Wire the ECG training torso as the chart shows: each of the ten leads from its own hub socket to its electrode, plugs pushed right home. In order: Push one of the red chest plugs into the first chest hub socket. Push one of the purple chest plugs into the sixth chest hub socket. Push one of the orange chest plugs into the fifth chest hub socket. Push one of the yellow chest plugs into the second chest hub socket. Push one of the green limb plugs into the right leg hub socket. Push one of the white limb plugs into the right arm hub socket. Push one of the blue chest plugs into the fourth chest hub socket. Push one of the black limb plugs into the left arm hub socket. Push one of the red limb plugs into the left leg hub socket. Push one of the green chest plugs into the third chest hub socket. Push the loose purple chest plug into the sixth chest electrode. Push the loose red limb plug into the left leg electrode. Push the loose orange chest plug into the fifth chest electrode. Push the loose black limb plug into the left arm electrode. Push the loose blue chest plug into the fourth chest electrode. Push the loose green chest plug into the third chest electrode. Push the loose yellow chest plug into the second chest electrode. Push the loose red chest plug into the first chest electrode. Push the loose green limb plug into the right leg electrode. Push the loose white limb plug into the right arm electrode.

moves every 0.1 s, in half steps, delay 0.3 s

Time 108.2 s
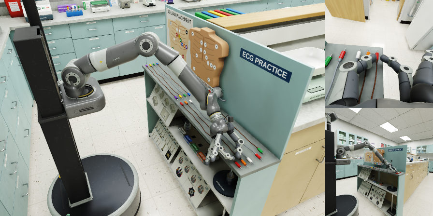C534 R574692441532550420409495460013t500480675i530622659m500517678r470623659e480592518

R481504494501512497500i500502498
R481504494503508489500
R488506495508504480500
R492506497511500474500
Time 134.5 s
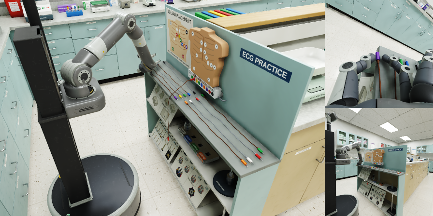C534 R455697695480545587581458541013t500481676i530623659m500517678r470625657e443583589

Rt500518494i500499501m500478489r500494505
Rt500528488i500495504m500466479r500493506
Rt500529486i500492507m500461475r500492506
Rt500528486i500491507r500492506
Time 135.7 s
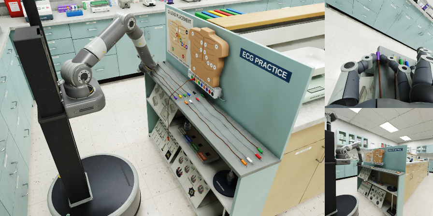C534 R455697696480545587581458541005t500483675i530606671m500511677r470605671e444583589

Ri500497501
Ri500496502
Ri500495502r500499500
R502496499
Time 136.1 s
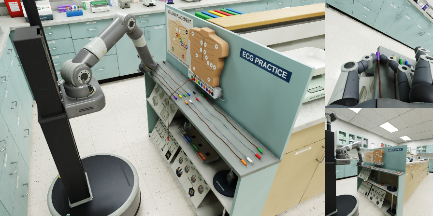C534 R455697695480545587581458541005t500483675i530600674m500511677r470597676e444583589

R503480494503504501500i500496502r500499500
R506458490507508501500
R510430484511514499500e486450473
R512408480512518501500e479434464
R513398477514518501500e479432457
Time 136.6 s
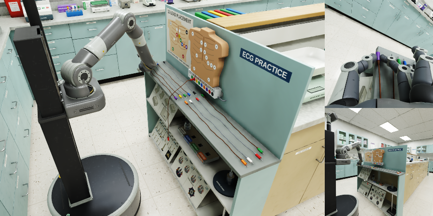C534 R456693694482543589582457537005t500483675i530596676m500511677r470595676e443579587

R517396476517520502500e479436455
R516396478517520502500e474438455
R514396479515520503500e469440453
R515396476517520502500e464444453
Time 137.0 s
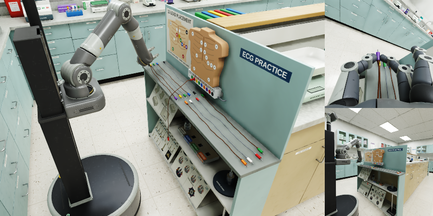C534 R460671689496533594587455520005t500483675i530595677m500511677r470595676e438564578

R515396476517520502500e462446454
R514394479517520502500e458448454
R514394479516520501500
R516396478516520501500
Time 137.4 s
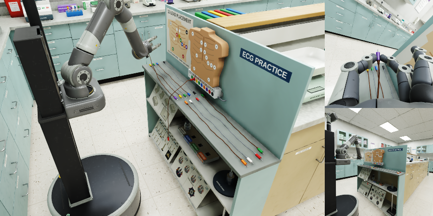C534 R463647684510521597590455500005t500483675i530595677m500511677r470595676e430551567

R516396478517520502500
R516396478517520502500
R516396478516520501500
R515394481516520501500
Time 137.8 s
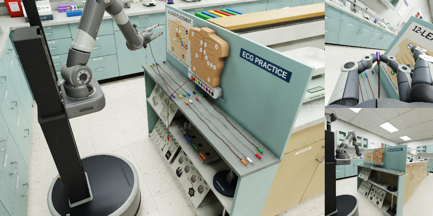C534 R468621679527508596589458479005t500483675i530595677m500511677r470595676e420541556

R511400483514520501500
R507412487513516502500
R503424494510514502500
R504432498509512500500
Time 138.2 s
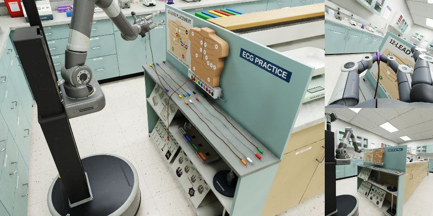C534 R471600675539499592585462463005t500483675i530595677m500511677r470595676e409534546

R502434499509512500500
R499432498509512500500
R496432497509512500500
R496434493507514501500
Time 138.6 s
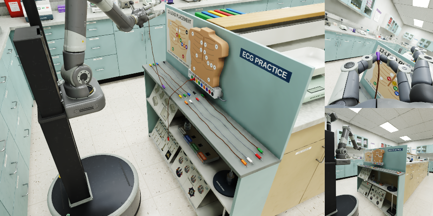C534 R472584674548493588581466453005t500483675i530595677m500511677r470595676e403532541

R494438485506516499500
R486446465502522495500
R478460446498528492500
R471474432494532489500
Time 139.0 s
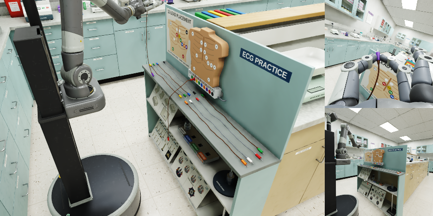C534 R471569672557488582576469443005t500483675i530595677m500511677r470595676e397530536

R471488423492534489500
R479504416488536490500
R485520415487538493500
R502544418489536497500
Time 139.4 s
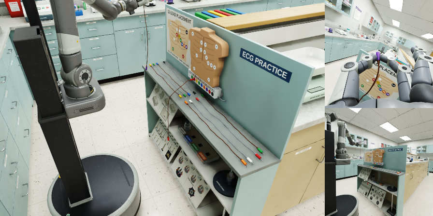C534 R466563657572486568559461429005t500483675i530595677m500511677r470595676e388529526

R518564423489534501500
R528576429488532504500
R533580433489530506500
R534580435492530506500
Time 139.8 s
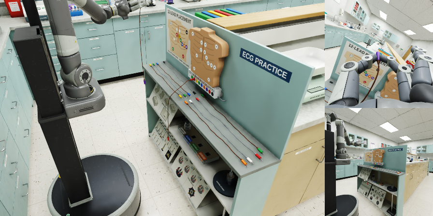C534 R466572638587490548538453420005t500483675i530595677m500511677r470595676e385529522

R534582435492532506500
R534582435490532507500m500461476r500499500
R535582437490530507500
R534582435490530507500
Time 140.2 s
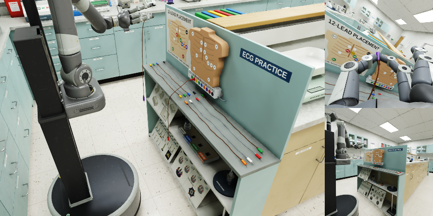C534 R473590623596497528523449417005t500483675i530595677m500511677r470595676e390529529

R534582435490530507500
R535582434490530507500
R536580436490530507500
R535580437490530507500
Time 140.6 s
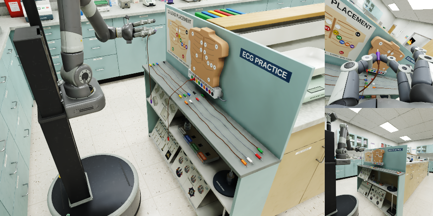C534 R481610607600504504505443418005t500483675i530595677m500511677r470594676e398531540

R534580435492530506500e543528565
R534580435492530506500
R535580437490528507500
R534582435490528507500
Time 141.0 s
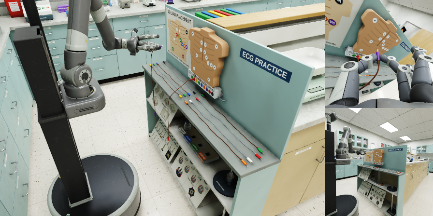C534 R488626593598508484492438422005t500483675i530595677m500511677r470594676e408536553

R534580435490528507500
R535580437491526509500
R538578435491520509500
R543576435489506508500e565546520
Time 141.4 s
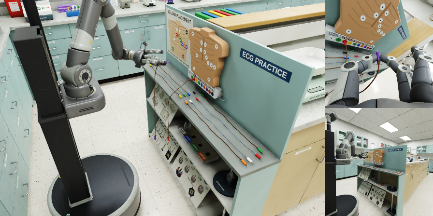C534 R495644579592511462479432430005t500483675i530595677m500511677r470594676e419546567

R549570438485490510500e567540503
R550560444483476511500e560530489
R548548454485468510500e554522478
R550542462487466509500e555520471
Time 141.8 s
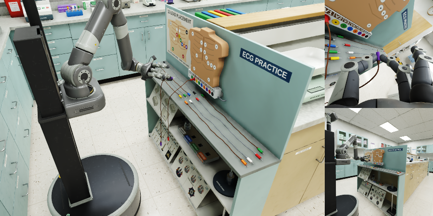C534 R505661564589512456480424438005t500483675i530595677m500511677r470594676e433556573

R558540469488466511500
R566534483488470511500
R572526496490474507500
R576518512494480505500
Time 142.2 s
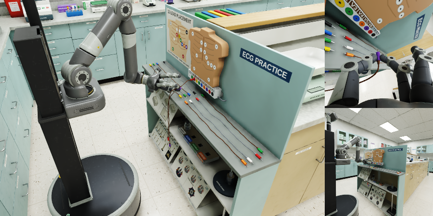C534 R517671556596515476499417445005t500483675i530595677m500511677r470594676e446562568

R577514523496488505500
R573506527498492501500
R568504530t500528485
R555500528501496502500
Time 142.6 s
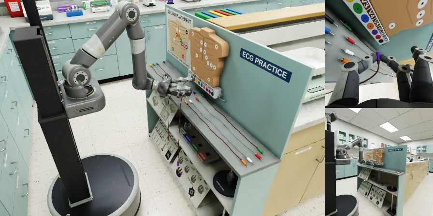C534 R536677558598518488510413451005t500483675i530595677m500511677r470594676e454566562

R541498522
R522498511
R507498505
hold
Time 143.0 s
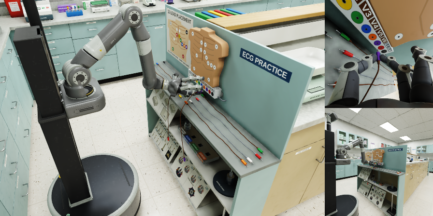C534 R546677563598518490511414451005t500483675i530595677m500511677r470594676e456569562

hold
hold
hold
Ri500510495r500509496
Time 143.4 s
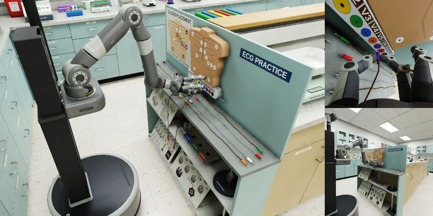C534 R547677563598518490511414451005t500483675i530595677m500511677r470594676e456569562

Ri500517491r500517491
Ri500517490m500461476r500517490
Ri500516489r500516489
Ri500512491r500515489
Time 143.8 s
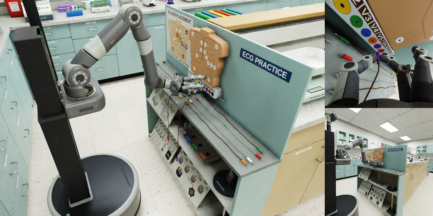C534 R547677563598518491511414451005t500483675i530604672m500511677r470603672e456569562

Ri500511491
Ri500507493r500508494
Ri500505495r500504496
hold
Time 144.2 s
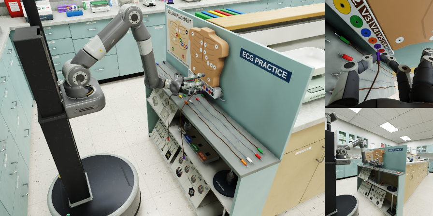C534 R547677563598518491511414451005t500483675i530621660m500511677r470622659e456569562

hold
hold
hold
hold
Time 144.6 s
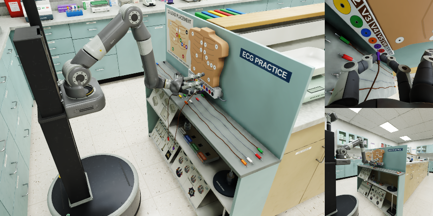C534 R547677563598518491511414451005t500483675i530622659m500511677r470625656e456569562

hold
hold
hold
hold
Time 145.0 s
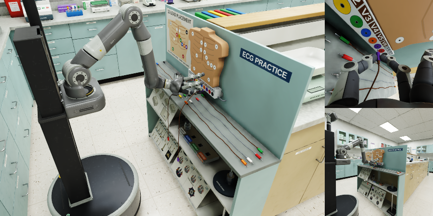C534 R547677563598518491511414451005t500483675i530622659m500511677r470626655e456569562

hold
hold
hold
hold
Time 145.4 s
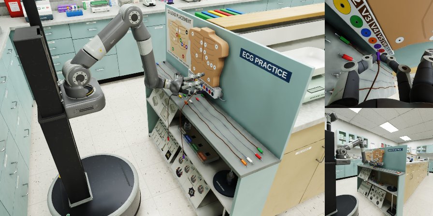C534 R547677563598518491511414451005t500483675i530622659m500511677r470626655e456569562

hold
R503500501
R505500502
R506500503498498501500
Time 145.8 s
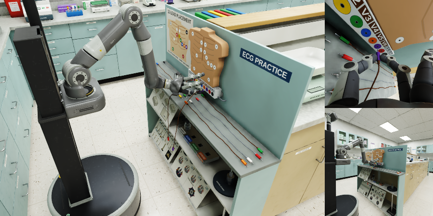C534 R547677563598518491511414451005t500483675i530622659m500511677r470626655e456569562

R508498503
R508498503
R509500504
R509500504
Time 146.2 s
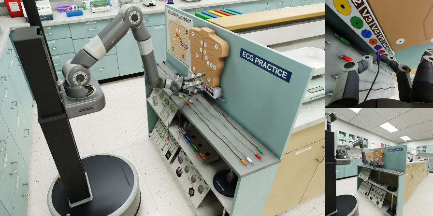C534 R549677564598518491512413451005t500483675i530622659m500511677r470626655e456569561

R509500504
R508500503
R505500502
hold
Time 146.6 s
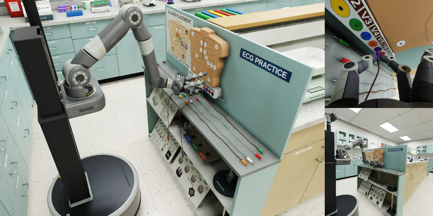C534 R550677565598518491512413452005t500484675i530622659m500512677r470626655e457569561

hold
hold
hold
hold
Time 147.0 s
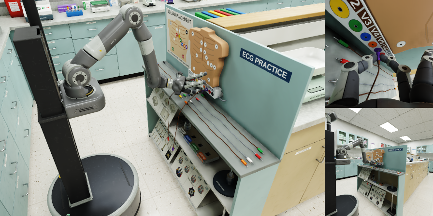C534 R551677565598518491512413452005t500484675i530622659m500512677r470626655e457569561

R506500503
R511500503
R514500506
R514500506e507502492
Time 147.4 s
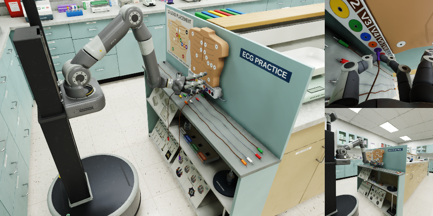C534 R551677565598518491512413451005t500484675i530622659m500512677r470626655e457569562

R515500508e507502492
R518500509e505504497
Re502502499
R514500504
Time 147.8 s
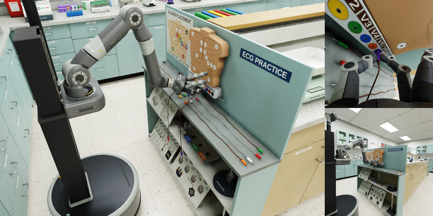C534 R552677566598519491512413452005t500484675i530622659m500512677r470626655e458570561

hold
R511500503500498500500
hold
hold
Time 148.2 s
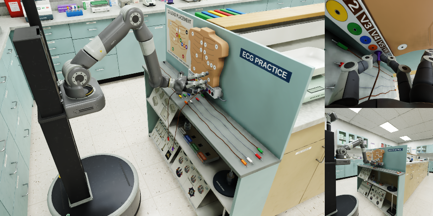C534 R553677566598519491512413451005t500484675i530622659m500512677r470626655e458570561

hold
hold
hold
hold
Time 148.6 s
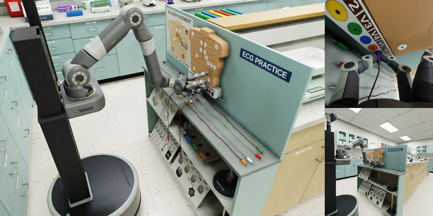C534 R553677566598519491512413452005t500484675i530622659m500512677r470626655e458570560

hold
hold
hold
hold
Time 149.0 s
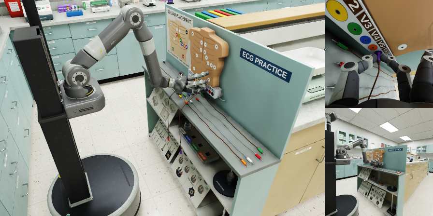C534 R553677566598519491512413452005t500484675i530622659m500512677r470626655e458570560

hold
hold
hold
hold
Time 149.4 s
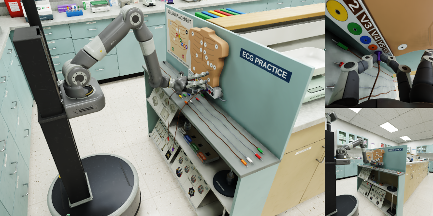C534 R553677566598519491512413452005t500484675i530622659m500512677r470626655e458570560

hold
hold
hold
hold
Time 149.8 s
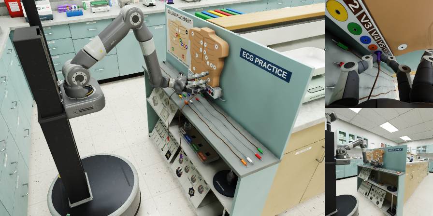C534 R553677566598519491512413452005t500484675i530622659m500512677r470626655e458570560

hold
hold
hold
hold
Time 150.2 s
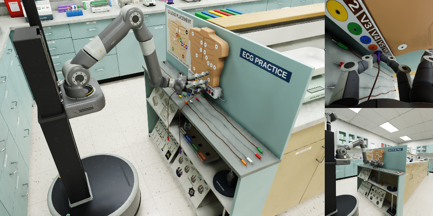C534 R553677566598519491512413452005t500484675i530622659m500512677r470626655e458570560

hold
hold
hold
R509500504t500520491m500471485
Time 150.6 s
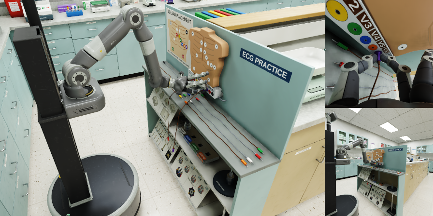C534 R553677566598519491512413452005t500484675i530622659m500512677r470626655e458570560

R506500503t500506498i500501499m500491497
R504500503t500499500i500501500m500501500
R500498500t500498500m500501500
R483494498t500497500i500501499m500502500
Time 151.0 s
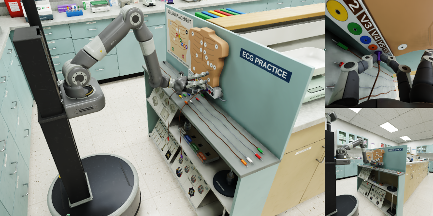C534 R553677566598519492512413452006t500484675i530622660m500513678r470626655e458570560

R461488495502502499500t500496500i500500501m500504500
R442470483509508500500t500494500i500502499m500506500r500500501
R437452470515514499500t500496501r500499501
R449444450520522499500t500498501i500502498
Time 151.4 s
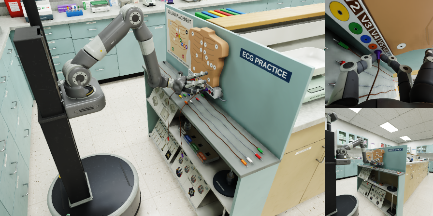C534 R549676566598519491512414451012t500480675i530622659m500516678r470626655e456568561

R466450434524526499500r500499501
R485466420524528499500
R499480408523530497500
R510490402523532497500
